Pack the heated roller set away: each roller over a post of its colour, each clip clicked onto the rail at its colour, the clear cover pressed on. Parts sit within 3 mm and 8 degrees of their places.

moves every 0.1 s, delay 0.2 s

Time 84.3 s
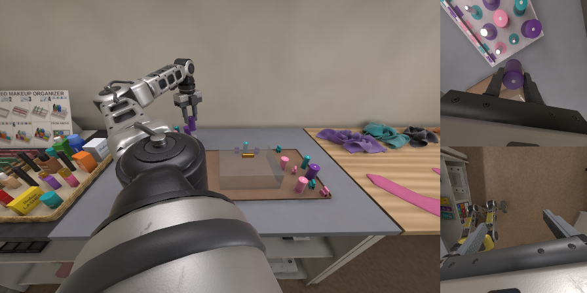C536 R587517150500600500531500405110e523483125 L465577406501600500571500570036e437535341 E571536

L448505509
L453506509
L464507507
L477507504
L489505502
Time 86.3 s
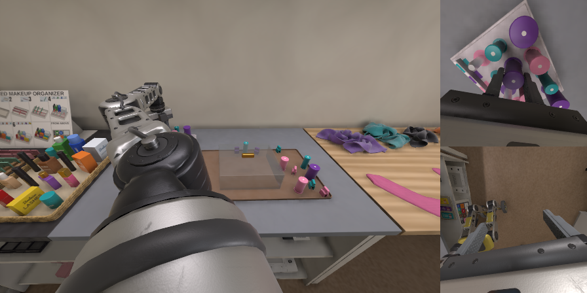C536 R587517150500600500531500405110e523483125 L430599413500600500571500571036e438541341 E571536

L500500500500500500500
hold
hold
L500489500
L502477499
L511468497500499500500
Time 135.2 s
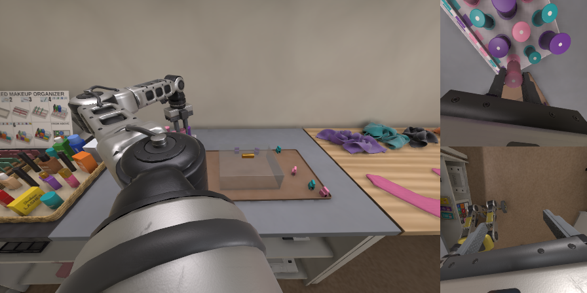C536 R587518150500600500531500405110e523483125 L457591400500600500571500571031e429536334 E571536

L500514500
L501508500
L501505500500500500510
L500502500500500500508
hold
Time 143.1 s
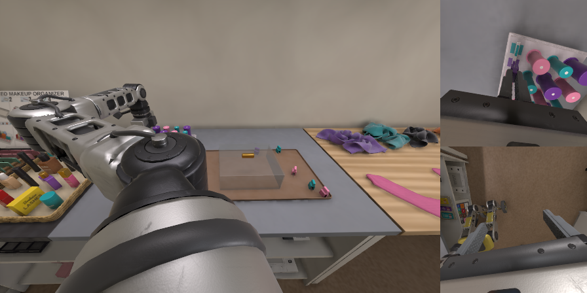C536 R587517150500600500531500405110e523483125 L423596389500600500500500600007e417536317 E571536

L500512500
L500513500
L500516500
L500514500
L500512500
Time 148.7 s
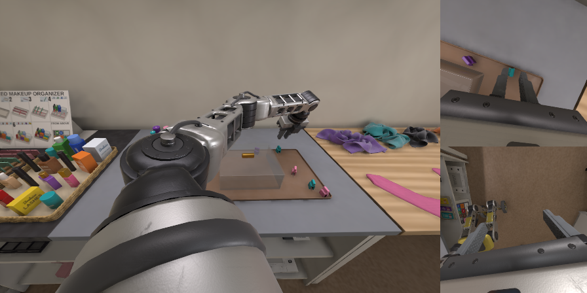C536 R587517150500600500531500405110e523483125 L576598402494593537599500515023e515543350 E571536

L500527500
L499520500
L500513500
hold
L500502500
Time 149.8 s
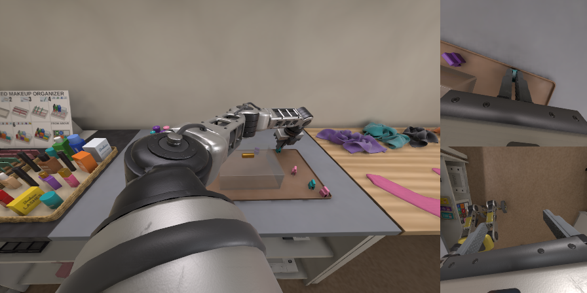C536 R587517150500600500531500405110e523483125 L576612402494593537599500515008e516549349 E571536

hold
L500488500500499500500e498491502
L498475500500497500500
L492463499500493500500
L483458498500490500500
L471459498500488500500
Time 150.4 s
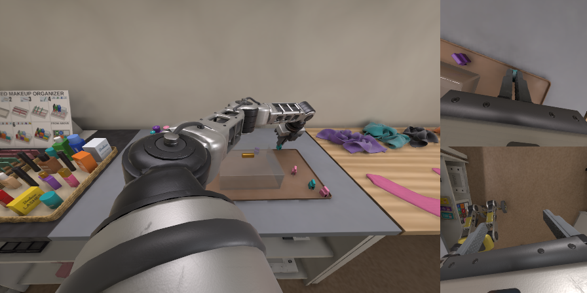C536 R587517150500600500531500405110e523483125 L575605402493593537598500518007e515546350 E571536

L460465497500487500500
L452474496500487500500
L448481495499486500500
L445488495499486500500
L444493495499487501500
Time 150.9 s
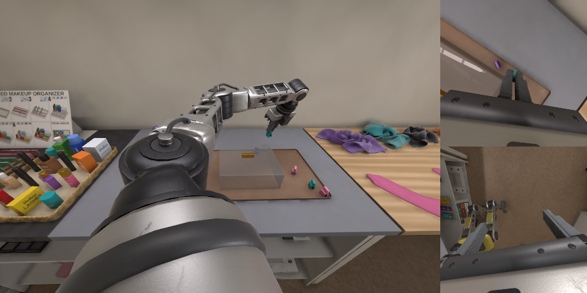C536 R587517150500600500531500405110e523483125 L556586401486593535592499540007e499539356 E571536

L443497495499487501500
L444499494499487500500
L443500494500487500500
L444500495500487501500
L444501495499486501500
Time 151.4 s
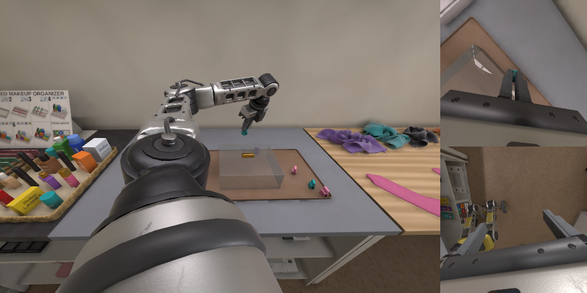C536 R587517150500600500531500405110e523483125 L528583399478593530581499559007e473537357 E571536

L444501495499486500500e459496485
L444500494500487500500e459499482
L445500494500487500500e463497480
L445500495500487500500e465495478
L444500495499487501500
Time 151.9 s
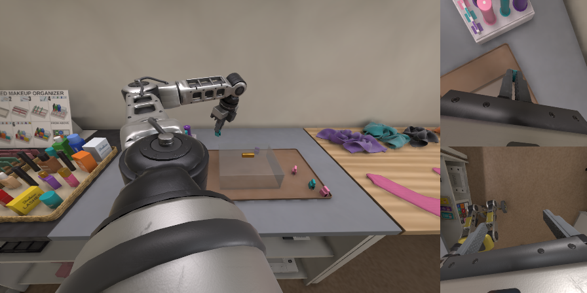C536 R587517150500600500531500405110e523483125 L495583396471593524562499579007e450534349 E571536

L444500494499487501500
L445500495500487500500
L445500495500488500500
L445500494500487500500e478501476
L445501494500487500500
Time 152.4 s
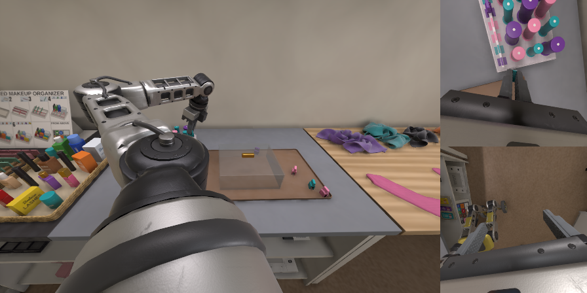C536 R587517150500600500531500405110e523483125 L464583394466593515540500591007e432531337 E571536

L445501495500487500500
L445501495500487501500
L446501494500487501500
L448502494500488500500
L452502495500489500500
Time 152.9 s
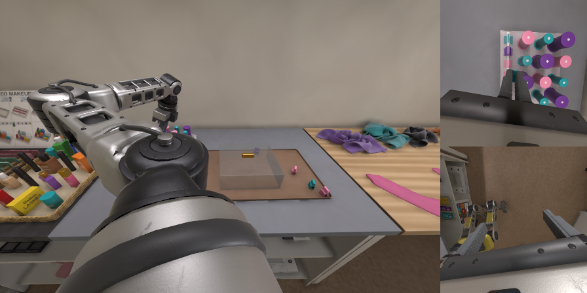C536 R587517150500600500531500405110e523483125 L437584391464593507519500598007e422530324 E571536

L463503496500491500500
L475503498500494501500
L488502499
hold
L500500500
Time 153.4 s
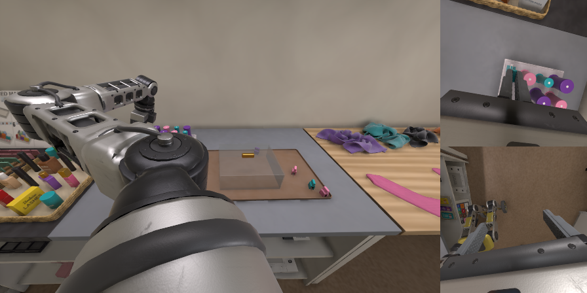C536 R587517150500600500531500405110e523483125 L414585389463593500500500600007e418530319 E571536

Le500504500
hold
hold
L500512500
L500525500
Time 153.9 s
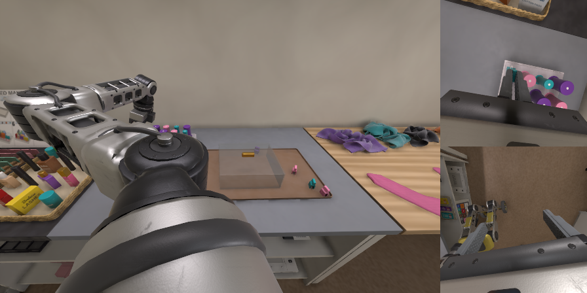C536 R587516150500600500531500405110e523483125 L414585389462593500501500600007e418530319 E571536

L500526500
L501521500501500499500
L501516500
L500513500500500500500
L500512500
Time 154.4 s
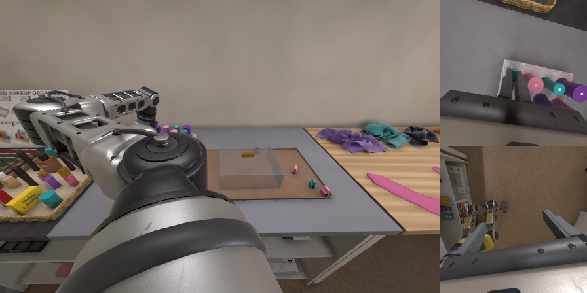C536 R587516150500600500531500405110e523483125 L414596389463593500500500600007e418534319 E571536

L500512500
L499514500
L498513500
L498511500
hold
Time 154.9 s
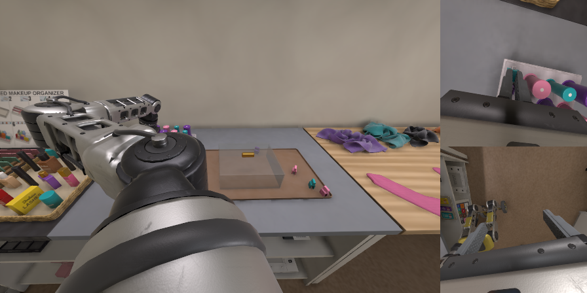C536 R587517150500600500531500405110e523483126 L413601389462593501500500600007e418536320 E571536

hold
L500505500
L500500500
L501498500
hold
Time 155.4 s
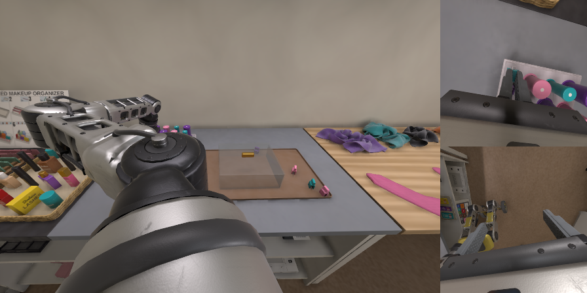C536 R587516150500600500531500405110e523483125 L413601389462592500500500600007e419536320 E571536

hold
L501498500500500499511
hold
hold
L499500500
hold
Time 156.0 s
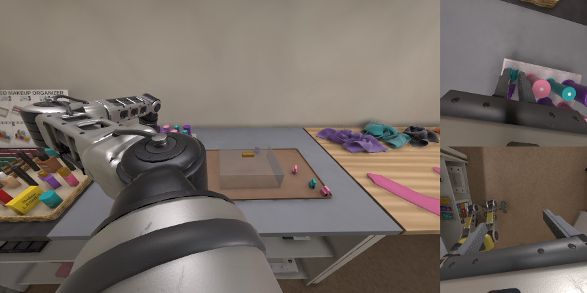C536 R587516150500600500531500405110e523483125 L414601389463593500500500600018e419536320 E571536

hold
hold
L500489500500501500500
L502477500500503500505
L514470499500508499500
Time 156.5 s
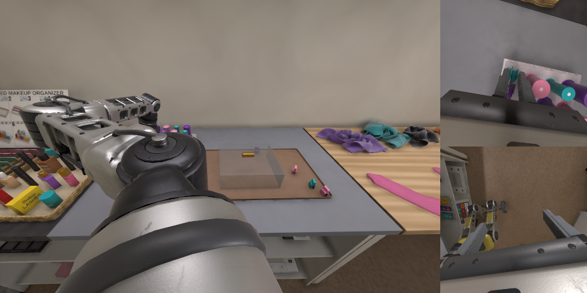C536 R587516150500600500531500405110e523483125 L414600389463593500500500600018e419536320 E571536

L528471497500514497500
L541480496499517496500
L550490495499518497500e500499500
L556496494499518497500e502504505
L557498493499518496500
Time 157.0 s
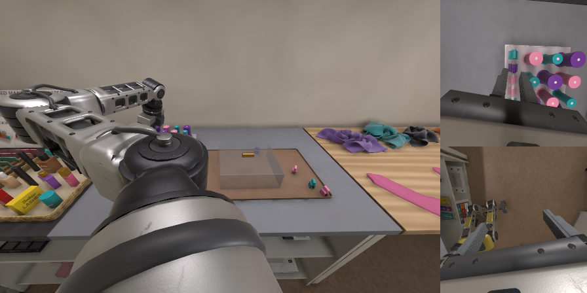C536 R587516150500600500531500405110e523483125 L428587388468594508523500597023e417531317 E571536

L557499493498518496500
L556500493498518497500
L556500493498518497500
L556500493498518497500e513505521
L556500493497518497500
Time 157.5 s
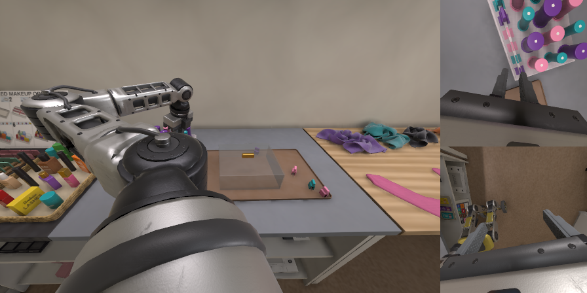C536 R587517150500600500531500405110e523483125 L458587383477596515554500584023e420533322 E571536

L557501493497518497500
L557501493497518497500
L556500492497518497500e527504527
L556500492497518497500e530505527
L556500492497518497500e532504526
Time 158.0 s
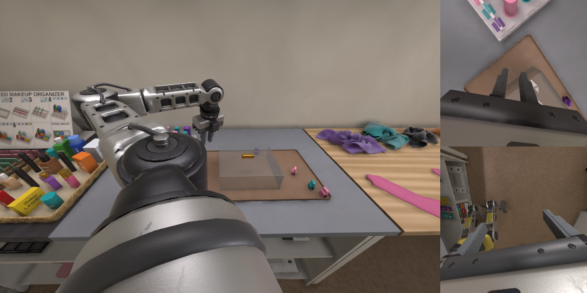C536 R587518150500600500531500405110e523483125 L489587379487598516579500561023e430534335 E571536

L556500492497518498500
L556501492497518498500
L556501492497518499500
L555501492497518499500
L555502492496518499500
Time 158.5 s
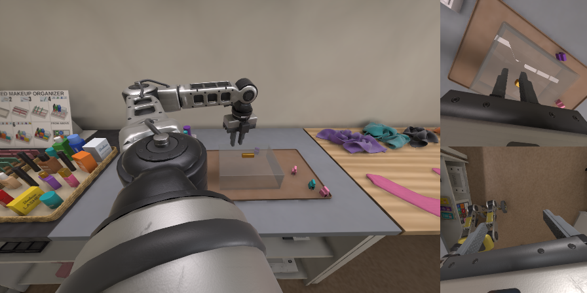C536 R587517150500600500531500405110e523483125 L520587374496599513595500530023e449535349 E571536

L555503491496518499500
L555504491497518499500
L555505492497518499500
L555507492497518500500e551501502
L554509491497518500500e551500498
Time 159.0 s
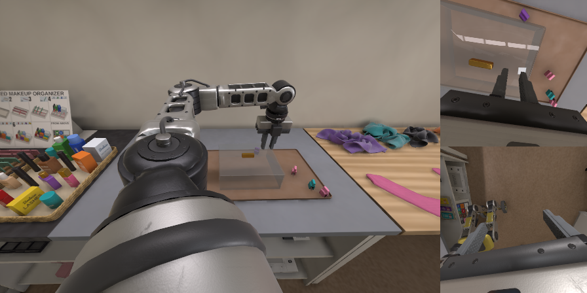C536 R587517150500600500531500405110e523483125 L547588369500600508600500500023e475536357 E571536

L550512492497517500500e549501495
L544516493497516500500e544507491
L533516496498513500500e535506492
L519515497499508500500e522504494
L508508500500504500500e510503497
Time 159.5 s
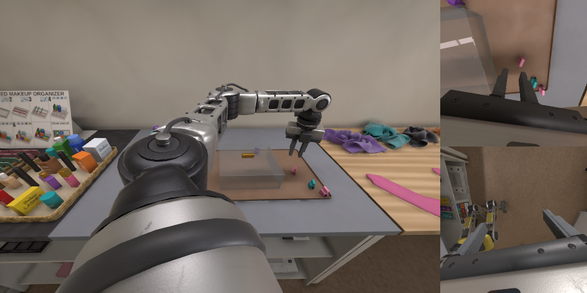C536 R587518150500600500531500405110e523483125 L577596364500600500594500465023e503539355 E571536

L502502500e502501499
hold
hold
L500512500500505500500
L500523500500510500500
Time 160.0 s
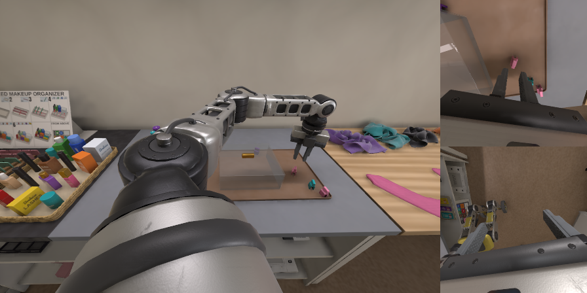C536 R587517150500600500531500405110e523483125 L580598363500600500592500460023e509540353 E571536

L501524500
L500520500
L500518500
L500516501
L500512500
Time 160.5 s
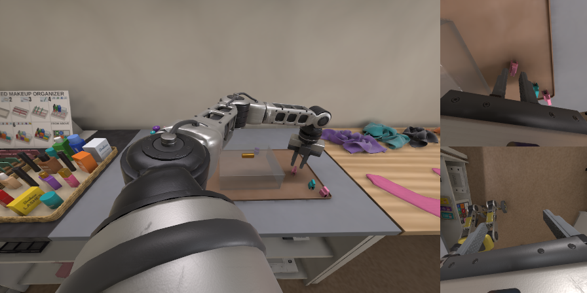C536 R587517150500600500531500405110e523483125 L580609363500600500588500452023e510543353 E571536

L500507500
L500503500
L500501500500501500500
hold
L500500500500500500477
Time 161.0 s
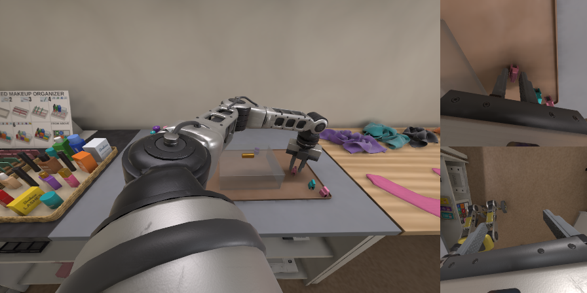C536 R587517150500600500531500405110e523483125 L580613363500600500588500452023e510546352 E571536

hold
hold
hold
hold
hold
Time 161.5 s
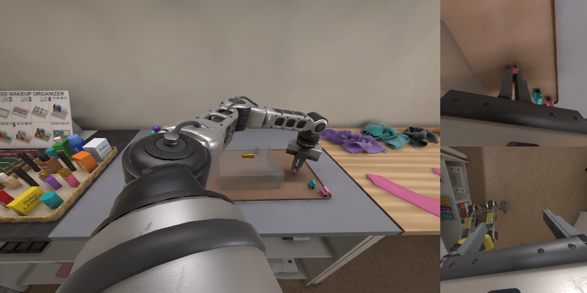C536 R587517150500600500531500405110e523483125 L580613363500600500587500451007e510546352 E571536

L500488500500501500500
L498475500500503500500
L492463501500506500500
L484457503500508500500
L472459504500509500500
L461465506500510500500
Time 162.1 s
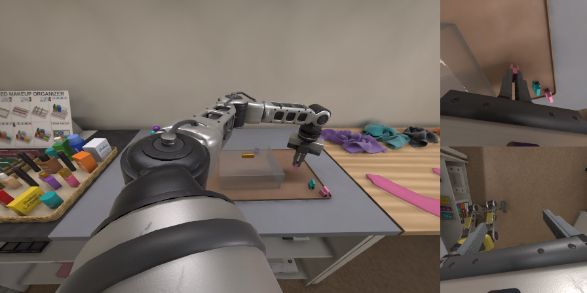C536 R587517150500600500531500405110e523483125 L579604364500600500585500447007e507542353 E571536

L453474508499511500500
L449481508499511501500
L447488508500510501500
L446493509500510500500
L444497509499510501500
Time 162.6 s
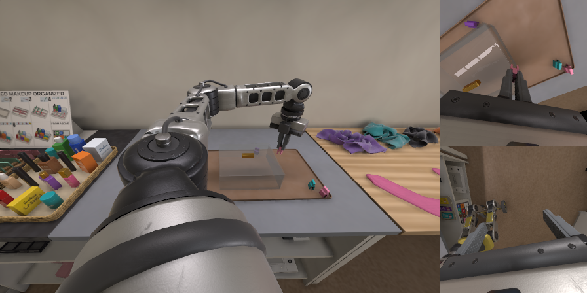C536 R587517150500600500531500405110e523483125 L557587367501600500573500432007e486537357 E571536

L444499509499511501500
L445500508500511501500e452499486
L445500508500510500500e454501483
L445500509500510500500e456502480
L445500509500510501500e459501478
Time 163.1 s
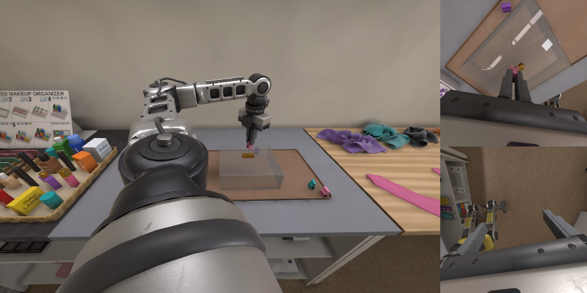C536 R587517150500600500531500405110e523483125 L530584372500600500560500420007e458535353 E571536

L445501509500510501500
L445500509500510500500
L445500509500511500500
L445500509500511501500e472502474
L446500509500510501500e477503475
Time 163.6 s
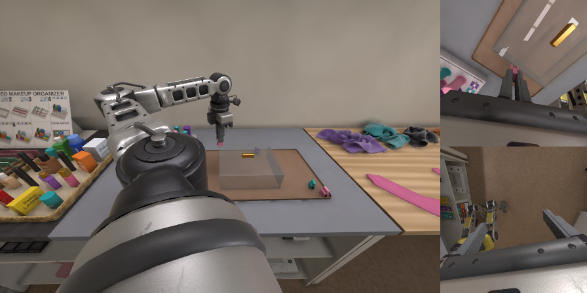C536 R587517150500600500531500405110e523483125 L497584378501600500542500409007e436535340 E571536

L446500508500510501500e480502475
L445501509500511500500
L445501509500511500500
L445501509500510501500
L446501509500510501500
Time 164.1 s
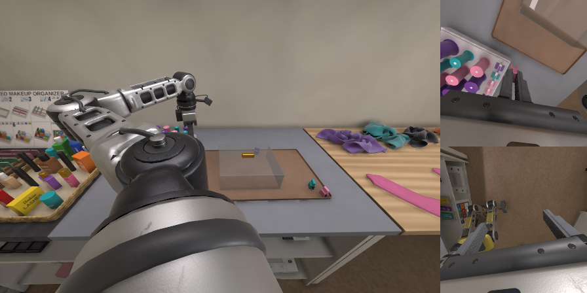C536 R587517150500600500531500405110e523483125 L471584382500600500525500403007e423536326 E571536

L448502508500510500500e493501489
L452503507500510500500e495503491
L463503506501508501500e496501495
L475503504501505501500e499501498
L487502502
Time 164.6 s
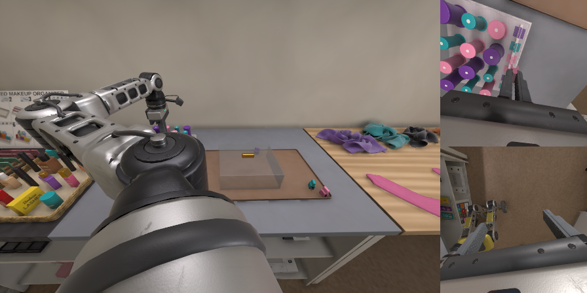C536 R587517150500600500531500405110e523483125 L439585388501600499504499400007e418536319 E571536

hold
hold
hold
L501513500
L500525500
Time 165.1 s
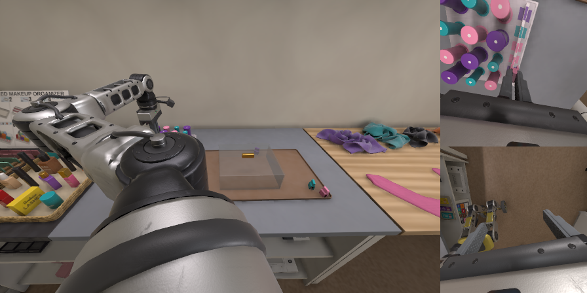C536 R587517150500600500531500405110e523483125 L432587389500600500500500400007e418536318 E571536

L500526500
L500520500
L500516500
L500513500
L500512500
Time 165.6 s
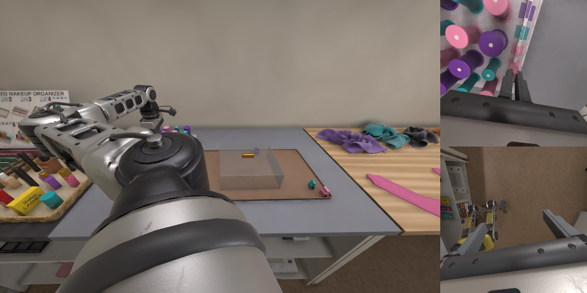C536 R587517150500600500531500405110e523483125 L432596389500600500500500400007e418540318 E571536

L500512500
L500514500
L500514500
L500512500
hold
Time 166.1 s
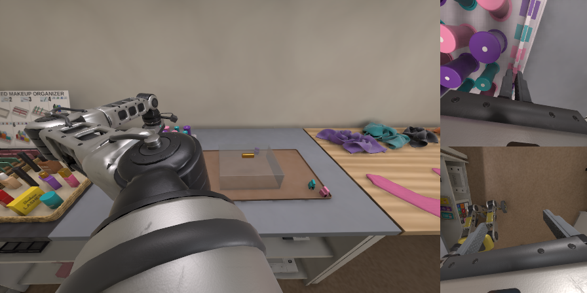C536 R587517150500600500531500405110e523483125 L432603389500600500500500400007e418542318 E571536

hold
L500505500
L500500500
L500498500
hold
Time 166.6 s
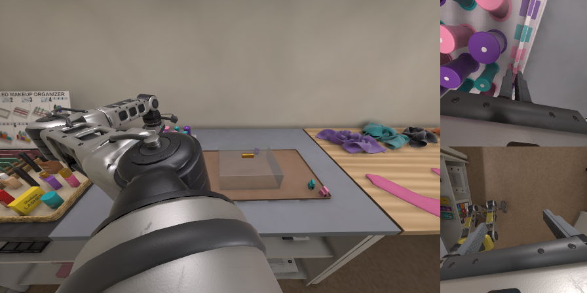C536 R587518150500600500531500405110e523483125 L432603389500600501500501400007e418542319 E571536

hold
L500498500500500500511
hold
hold
hold
hold
